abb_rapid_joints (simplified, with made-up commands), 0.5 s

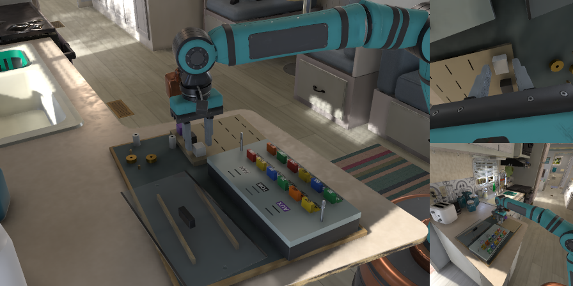R joints 36 19 74 0 86 77, 705 -467 56, 0 0 -100, 92 -39 0, 39. Camera 1342 208 608, -61 -60 -51, -69 73 -3
MoveAbsJ [36.0,19.5,74.4,0.0,85.8,76.9], v10, fine, tool0;
g_MoveTo 39.2;

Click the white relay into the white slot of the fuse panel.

MoveAbsJ [36.0,19.5,76.0,0.0,84.3,76.8], v40, fine, tool0;
